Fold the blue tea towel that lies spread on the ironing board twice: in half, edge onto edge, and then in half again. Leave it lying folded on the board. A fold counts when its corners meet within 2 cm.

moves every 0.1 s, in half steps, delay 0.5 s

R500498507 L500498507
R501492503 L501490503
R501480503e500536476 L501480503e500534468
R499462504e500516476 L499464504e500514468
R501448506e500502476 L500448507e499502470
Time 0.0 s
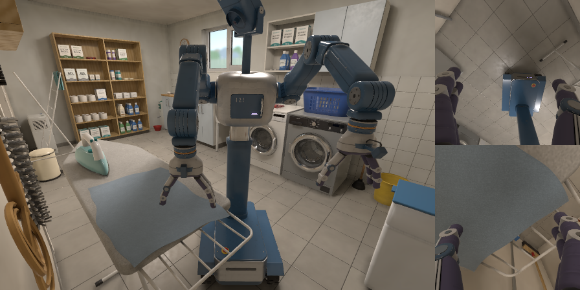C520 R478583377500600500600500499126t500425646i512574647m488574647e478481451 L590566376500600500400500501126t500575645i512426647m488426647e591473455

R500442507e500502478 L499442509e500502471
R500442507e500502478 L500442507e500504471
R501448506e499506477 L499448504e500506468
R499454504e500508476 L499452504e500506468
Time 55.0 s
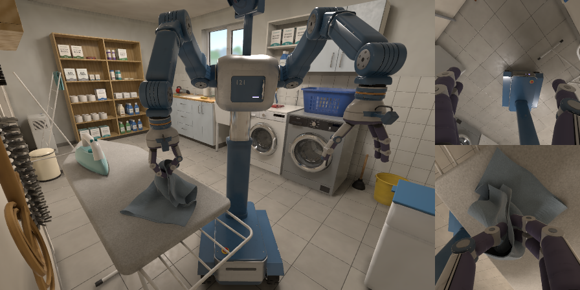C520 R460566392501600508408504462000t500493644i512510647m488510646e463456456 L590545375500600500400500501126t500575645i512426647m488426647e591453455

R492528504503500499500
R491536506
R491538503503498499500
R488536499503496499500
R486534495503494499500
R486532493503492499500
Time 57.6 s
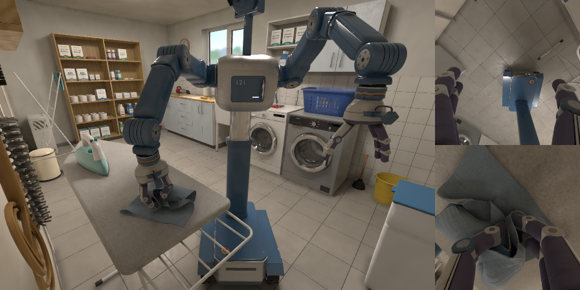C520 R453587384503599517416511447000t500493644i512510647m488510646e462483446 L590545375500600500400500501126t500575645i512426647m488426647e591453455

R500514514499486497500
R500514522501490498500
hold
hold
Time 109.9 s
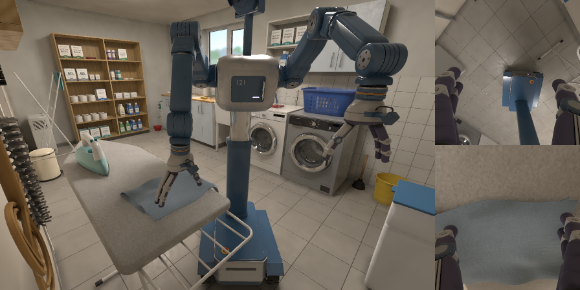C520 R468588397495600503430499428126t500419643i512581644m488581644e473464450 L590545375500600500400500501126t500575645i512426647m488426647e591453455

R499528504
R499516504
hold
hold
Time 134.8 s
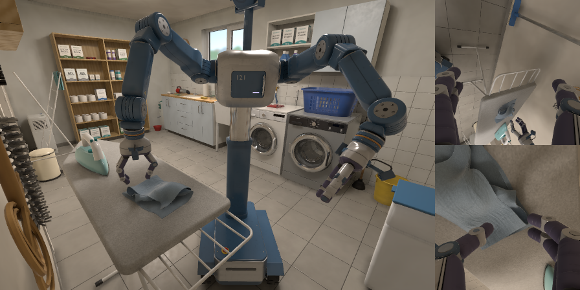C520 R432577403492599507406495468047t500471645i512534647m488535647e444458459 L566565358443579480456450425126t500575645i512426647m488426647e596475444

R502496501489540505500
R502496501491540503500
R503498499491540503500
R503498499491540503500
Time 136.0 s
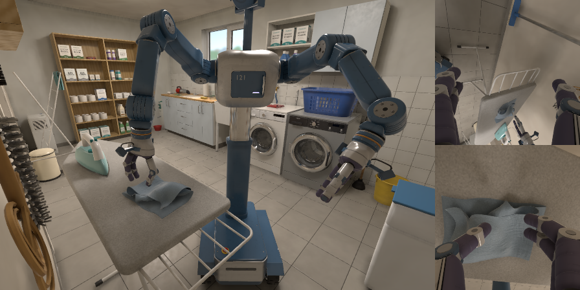C520 R436577398487599498415489551047t500468646i512531647m488532646e448456458 L566565358443579480456450425126t500575645i512426647m488426647e596475444

R503498502493540503500
R503500502493540503500
R502500501493540503500
R502500501493542503500
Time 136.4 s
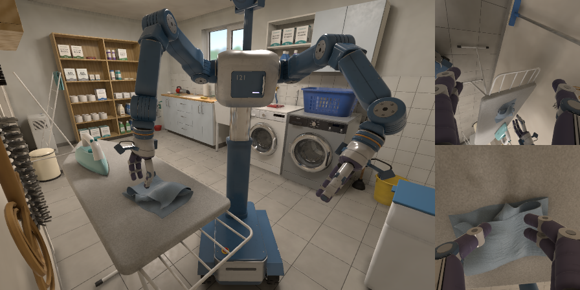C520 R437577397485599496432493573047t500468646i512531647m488532646e450456457 L566565358443579480456450425126t500575645i512426647m488426647e596475444

R502498501493540503500
R501498503493538503500
R499498504496524502500
hold
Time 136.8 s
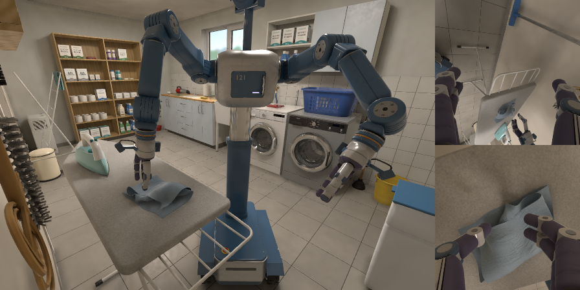C520 R438577396483598496456496590047t500468646i512531647m488532646e453457456 L566565358443579480456450425126t500575645i512426647m488426647e596475444

hold
R495498507
R499498504500502500500t500506500i500495500m500495500
R522498496500506500500
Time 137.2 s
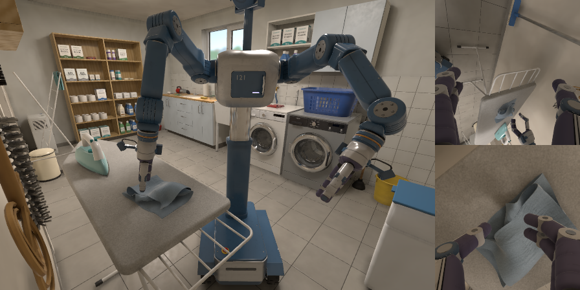C520 R439578394481598497482500598047t500468646i512531647m488532646e455457455 L566565358443579480456450425126t500575645i512426647m488426647e596475444

R546496485499508502500t500506500i500495500m500495500
R562498480499510502500t500506500i500495500m500495500
R562502480500510500500t500506500i500495500m500495500
R557518481500508500500t500506500i500495500m500495500
R546530483t500506500i500495500m500495500
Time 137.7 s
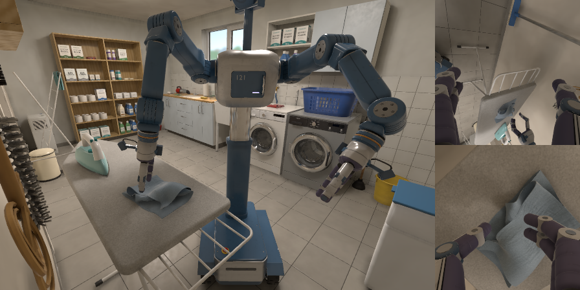C520 R440578394481598497484500599042t500470646i512529647m488530646e456458454 L565565358443579480456450425126t500575645i512426647m488426647e596475444

R524522492500502500500t500506500i500495500m500495500
R507508500t500506500i500495500m500495500
Rt500506500i500495500m500495500
Rt500505500i500495500m500495500
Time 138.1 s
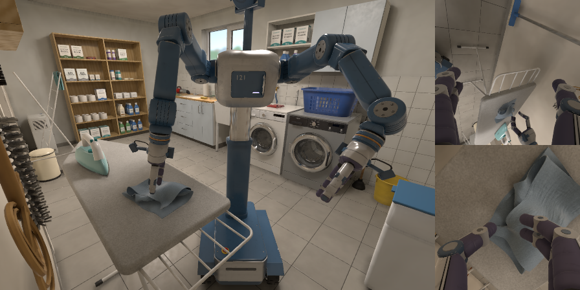C520 R452578389480598499491499600029t500478646i512524647m488524646e468461450 L566565358443579480456450425126t500575645i512426647m488426647e596475444

Ri500495500m500495500
Ri500495500m500495500
Rt500493500i500495500m500496500
Rt500488500i500497500
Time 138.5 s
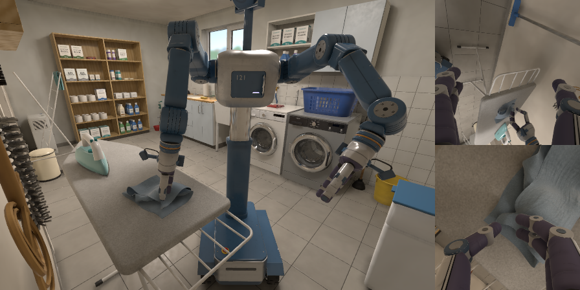C520 R457583387480598499492499600017t500485646i512518647m488518646e471465448 L566565358443579480456450425126t500575645i512426647m488426647e596475444

R498496506t500487500
Rt500485500
Rt500484500
Rt500484500
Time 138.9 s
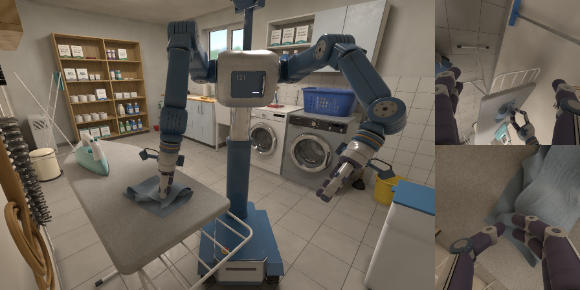C520 R457583387480598499492499600007t500488646i512512647m488513647e471464448 L566565358443579480456450425126t500575645i512426647m488426647e596475444

Rt500488499
hold
hold
Rt500499500
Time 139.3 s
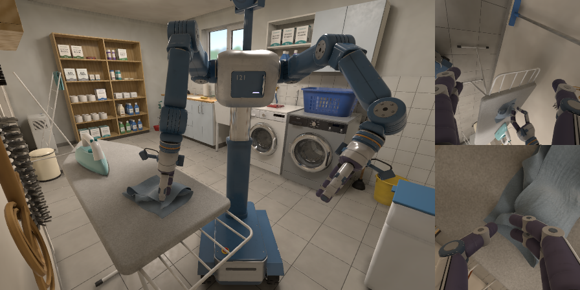C520 R457582387480598499492499600021t500473646i512510647m488511646e471464448 L566565358443579480456450425126t500575645i512426647m488426647e596475444

hold
hold
R497512505
R497526505
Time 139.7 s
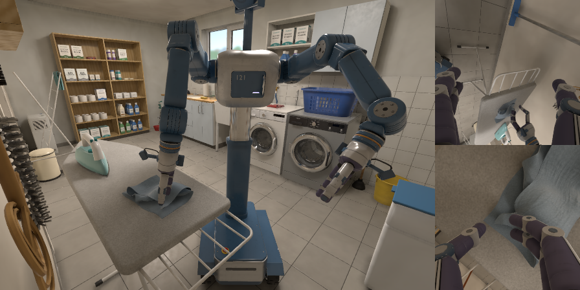C520 R457582387480598499492499600035t500458645i512510647m488511646e471464448 L566565358443579480456450425126t500575645i512426647m488426647e596475444

R495532507
R495528504
R497524505
R497520505
R498512506
hold
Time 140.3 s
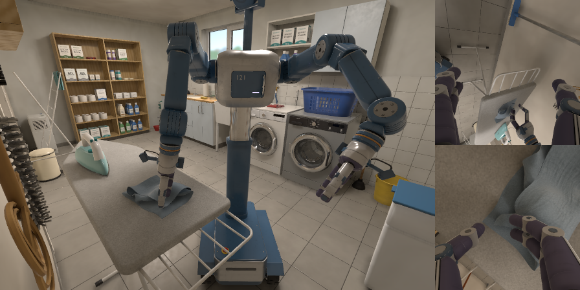C520 R457586387480598499492499600036t500458645i512510647m488511646e471468447 L566565358443579480456450425126t500575645i512426647m488426647e596475444

hold
hold
hold
hold
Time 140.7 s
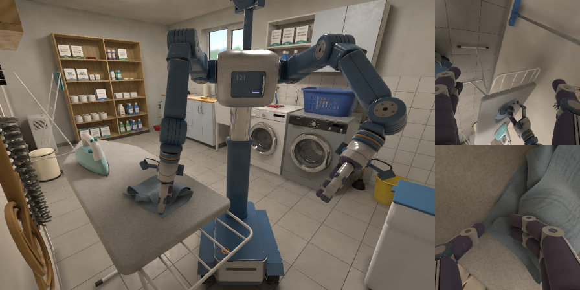C520 R456591387480598499492499600035t500458645i512510647m488511646e471472446 L566565358443579480456450425126t500575645i512426647m488426647e596475444

hold
R499496504
hold
hold
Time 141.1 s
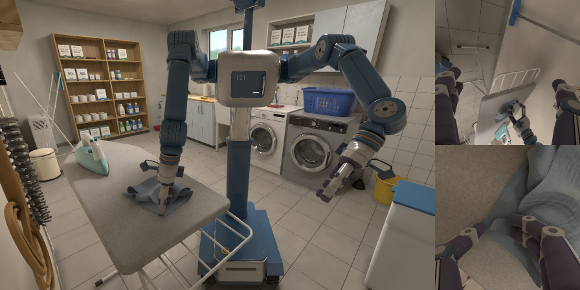C520 R456592387480598499492499600036t500458645i512510647m488511646e471472446 L566565358443579480456450425126t500575645i512426647m488426647e596475444

hold
Rt500506500m500499500
Rt500515501
Rt500516500
Rt500516500
Rt500516499
Rt500516498
Rt500516497
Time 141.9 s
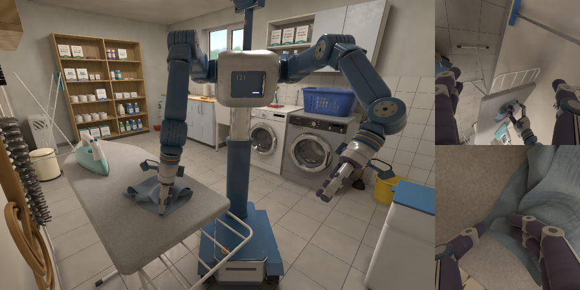C520 R457591387480598499492499600030t500463646i512510647m488510646e471471446 L566565358443579480456450425126t500575645i512426647m488426647e596475444

Rt500515497
hold
hold
Ri500499500
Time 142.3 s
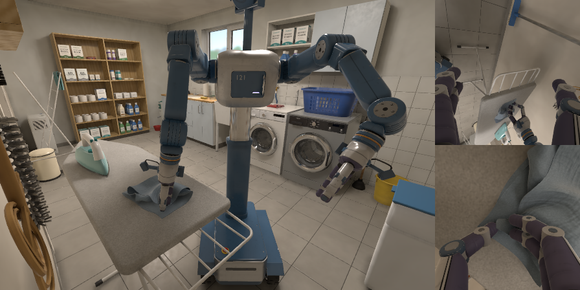C520 R457591387480598499492499600010t500483645i512510647m488510646e471471446 L566565358443579480456450425126t500575645i512426647m488426647e596475444

hold
R498494506
R498472513499504502500
R498446521499506502500
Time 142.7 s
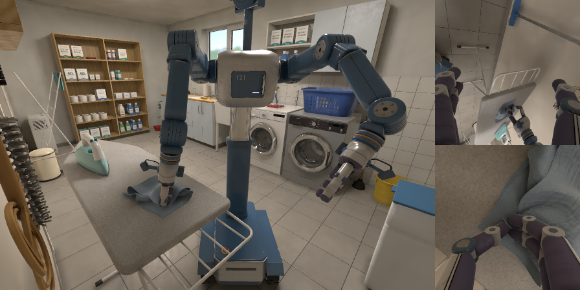C520 R457591387480598499492499600000t500495644i512511647m488511647e471471446 L566565358443579480456450425126t500575645i512426647m488426647e596475444

R500434529
R500436539500504500500
R501444549t500501499
R501452556502502501500
R500464563505504503500
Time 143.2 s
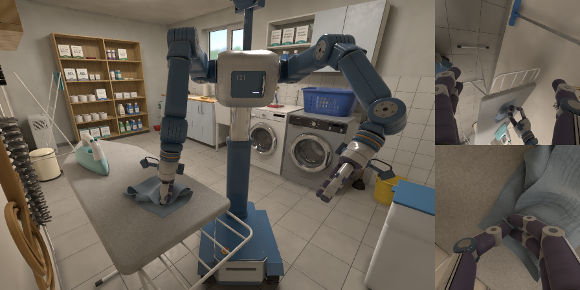C520 R456587388480598499494500600000t500497643i512511647m488511647e471466447 L565565358443579480456450425126t500575645i512426647m488426647e596475444

R500476568507506505500
R500490570508508506500
R501500573508508506500
R501512573508506506500
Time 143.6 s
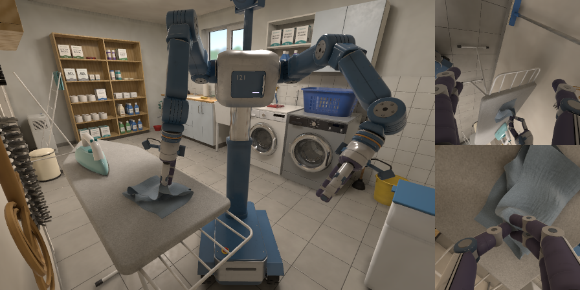C520 R457575397480598499495500600000t500497642i512511647m488511647e470453453 L565565358443579480456450425126t500575645i512426647m488426647e596475444

R500520570508506506500
R499530565508504503500
R501540559504504501500
R498546545503504499500
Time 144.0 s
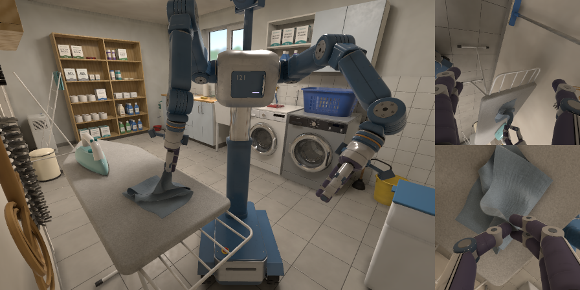C520 R458572410477597505500495600000t500497642i512511647m488511647e470447457 L566565358443579480456450425126t500575645i512426647m488426647e596475444

R496548534502504501500
R496544524
R496534519
R498520513500502500500
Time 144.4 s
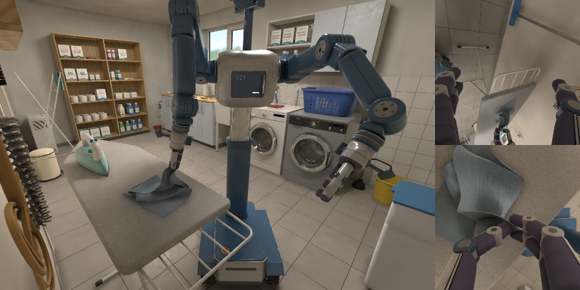C520 R458578423476597510503491600000t500497642i512511647m488511647e471447457 L566565358443579480456450425126t500575645i512426647m488426647e596475444

hold
R495500507
R494500505499500502500
hold
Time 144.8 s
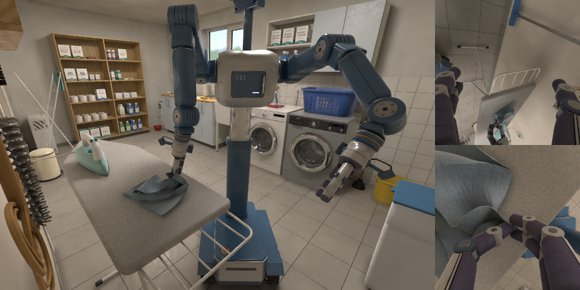C520 R458588428476596511505490599000t500498642i512511647m488511647e471454453 L566565358443579480456450425126t500575645i512426647m488426647e596475444

R497498505
Rt500485504i500504499m500504500
Rt500469504i500518499m500518500
Rt500461502i500526498m500525498
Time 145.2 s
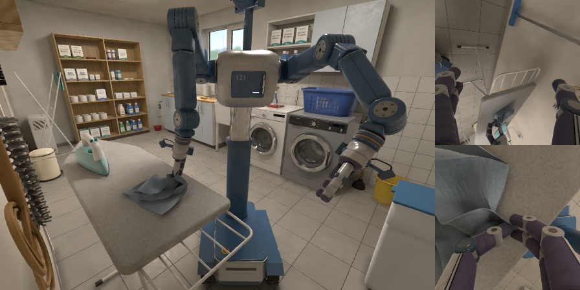C520 R458588428476596512506489599000t500498642i512511647m488511647e471454453 L566565358443579480456450425126t500575645i512426647m488426647e596475444

Rt500472500i500519499m500519499
Rt500481499i500508500m500508500
Rt500499500i500500501
Rt500505501m500498501
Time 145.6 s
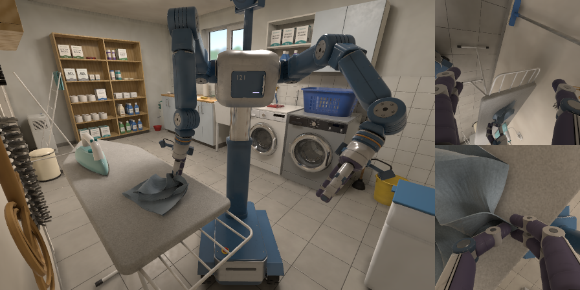C520 R458588428476596512506490599012t500486645i512515647m488515647e471454453 L566565358443579480456450425126t500575645i512426647m488426647e596475444

Rt500508501
Rt500507501m500499500
Rt500504500
hold
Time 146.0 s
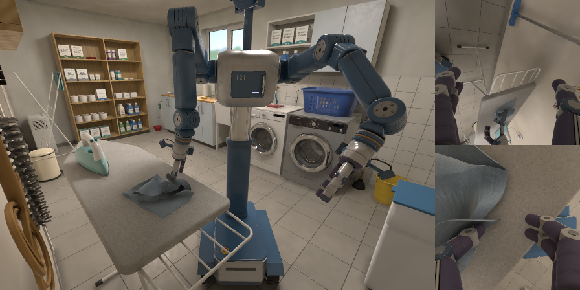C520 R458588428476596512506490599057t500458645i512533646m488533646e471454453 L566565358443579480456450425126t500575645i512426647m488426647e596475444

hold
hold
R497496505
R497494505
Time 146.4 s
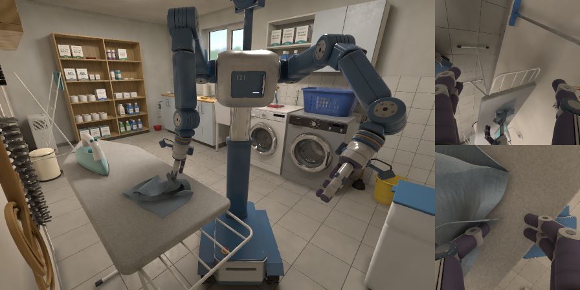C520 R458588428476596512506490599047t500467646i512531647m488531647e471454453 L566565358443579480456450425126t500575645i512426647m488426647e596475444

hold
hold
hold
hold
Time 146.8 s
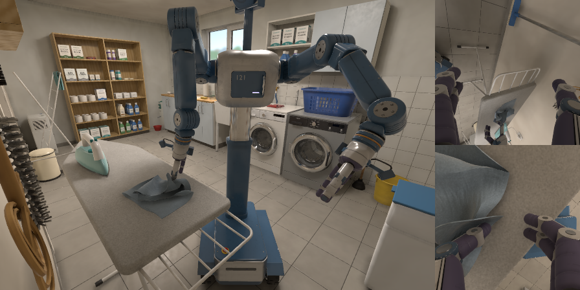C520 R458588428476596512506490599047t500468646i512531647m488531647e471454453 L566565358443579480456450425126t500575645i512426647m488426647e596475444

hold
R494500508
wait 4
R498460506
R498426503
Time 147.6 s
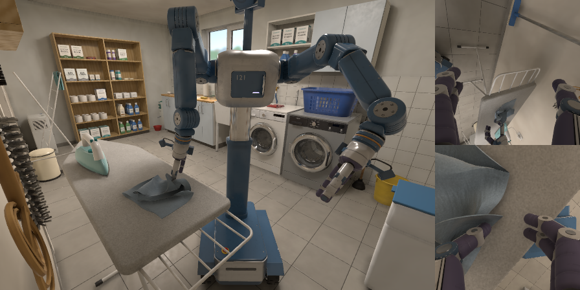C520 R458588428476596512506490599047t500468646i512531647m488531647e470454453 L566565358443579480456450425126t500575645i512426647m488426647e596475444

R494422484497498501500
R488446460497494498500
R483468433495492497500
R480486416492492497500
R481500410492490497500
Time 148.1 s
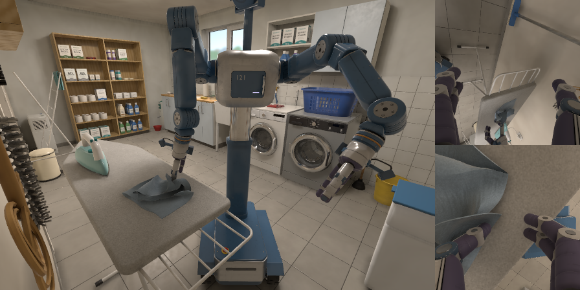C520 R458583428476596511506490599046t500468646i512531647m488531647e470448457 L565565358443579480456450425126t500575645i512426647m488426647e596475444

R482504413492490497500
R484506414491490496500
R484508421489490498500
R489506449
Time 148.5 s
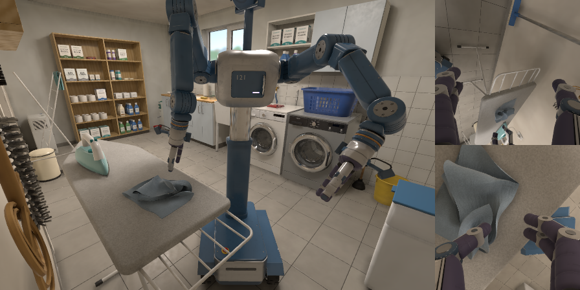C520 R456573417478597508501493600047t500468646i512531647m488531647e468446458 L566565358443579480456450425126t500575645i512426647m488426647e596475444

hold
R499498502
hold
hold
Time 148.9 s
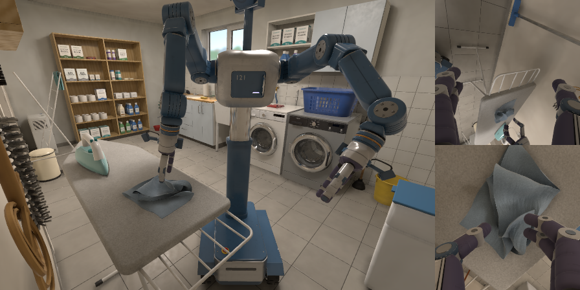C520 R453574398480598501494498600047t500468646i512531647m488531647e466454453 L566565358443579480456450425126t500575645i512426647m488426647e596475444

hold
hold
Rt500492500i500489500m500489500
Ri500491501m500491501
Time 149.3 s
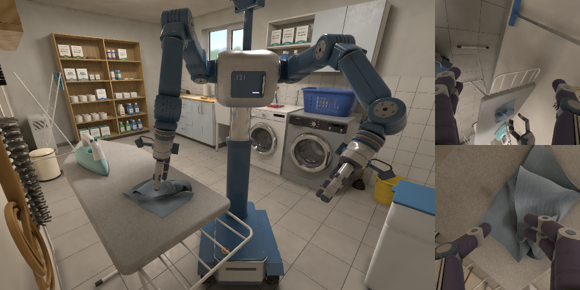C520 R453575393480598499492500600047t500468646i512531647m488531647e466455453 L566565358443579480456450425126t500575645i512426647m488426647e596475444

Ri500491501m500491501
Ri500490500m500490500
Ri500489499m500489499
Ri500490499
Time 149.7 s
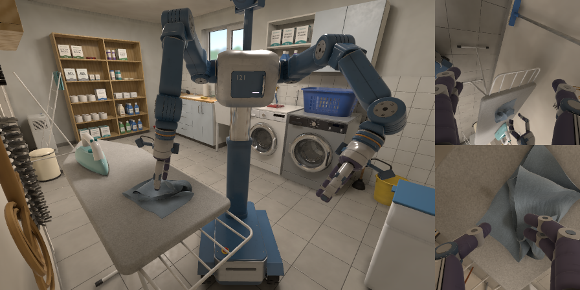C520 R453575393480598499492500600046t500468646i512531647m488531647e466455453 L565565358443579480456450425126t500575645i512426647m488426647e596475444

Rm500494499
hold
hold
R497516508504496501500
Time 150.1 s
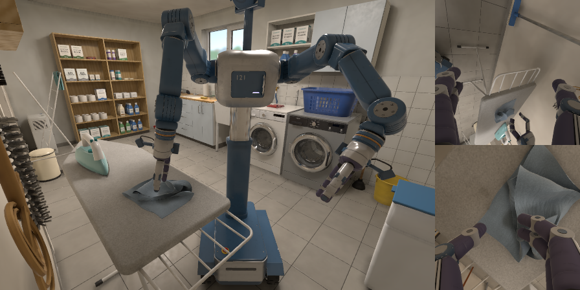C520 R453575393480598499492500600042t500460646i512519648m488519648e466455453 L566565358443579480456450425126t500575645i512426647m488426647e596475444

R495536511509492501500
R495548511511490502500
R496546509509492501500
R497540512506494502500
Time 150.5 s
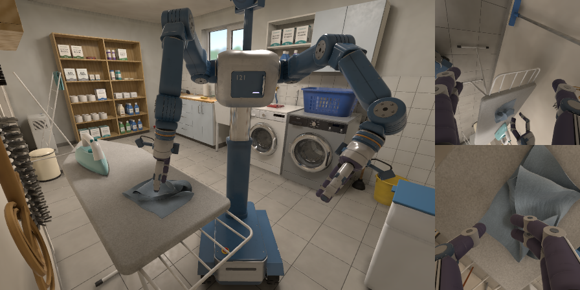C520 R453575393480598499492500600035t500460646i512511647m488512646e466455453 L566565358443579480456450425126t500575645i512426647m488426647e596475444

R495534514
R497526512
R497522515
R497516515
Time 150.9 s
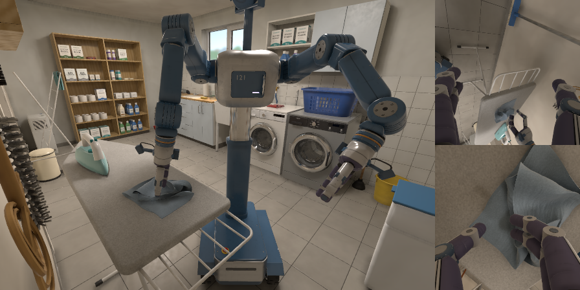C520 R452583394480598504487494599034t500460646i512511647m488511646e467463449 L566565358443579480456450425126t500575645i512426647m488426647e596475444

R496512517
R495506514
hold
hold
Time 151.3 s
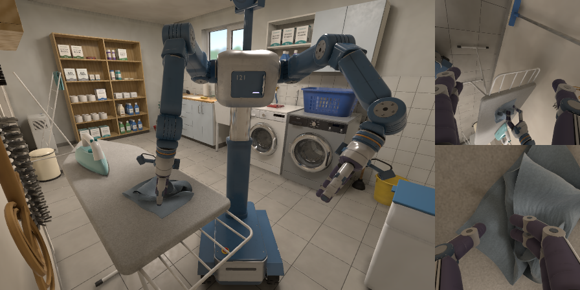C520 R452590396479598505485492599034t500460646i512511647m488511646e467467447 L566565358443579480456450425126t500575645i512426647m488426647e596475444

hold
R497500508493500495500
R496500509485500490500
R493500510480500486500
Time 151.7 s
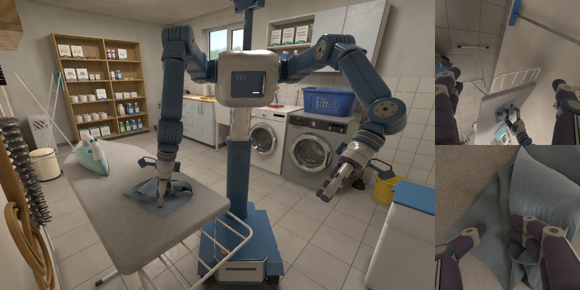C520 R452592398479598505485492599033t500460646i512511647m488509646e467468447 L566565358443579480456450425126t500575645i512426647m488426647e596475444

R491500513482500488500
R485500519487500494500
R479500524492502497500
R476500527
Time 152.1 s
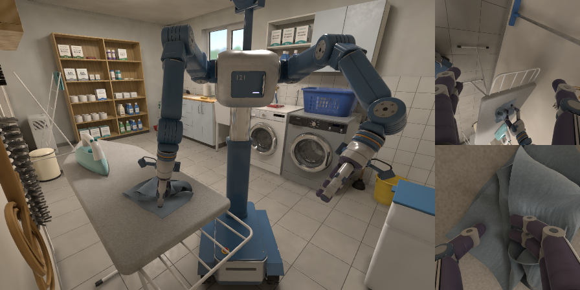C520 R452593398482598502485495599033t500460646i512511647m488509645e464466448 L566565358443579480456450425126t500575645i512426647m488426647e596475444

R475500529
R474498531
R473498532
R474500531
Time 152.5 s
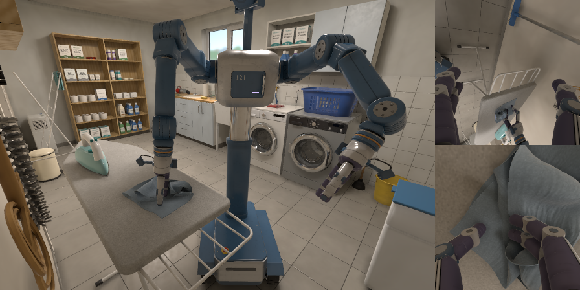C520 R450593399489599492485507599032t500460646i512511647m488508645e457463451 L566565358443579480456450425126t500575645i512426647m488426647e596475444

R477500530
R484498523
R490498518
hold
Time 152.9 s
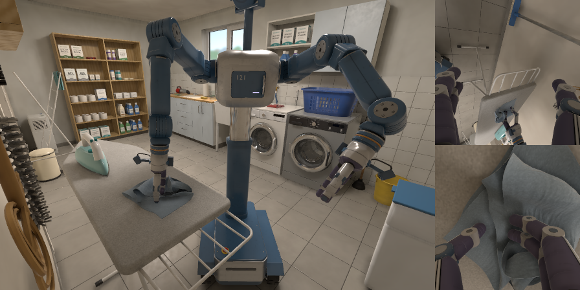C520 R446593404490599491485508599032t500460646i512510646m488508645e451462453 L566565358443579480456450425126t500575645i512426647m488426647e596475444

R497498512502500501500
hold
hold
hold
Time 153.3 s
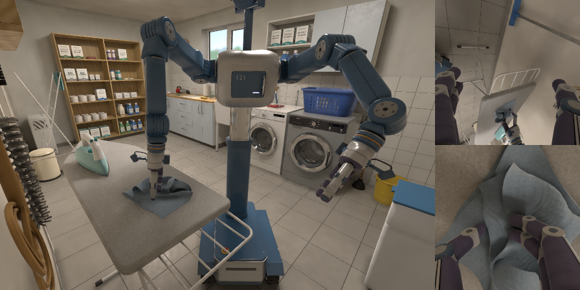C520 R443593407490599491485508599032t500460646i512510646m488507645e448462455 L566565358443579480456450425126t500575645i512426647m488426647e596475444

hold
hold
hold
hold
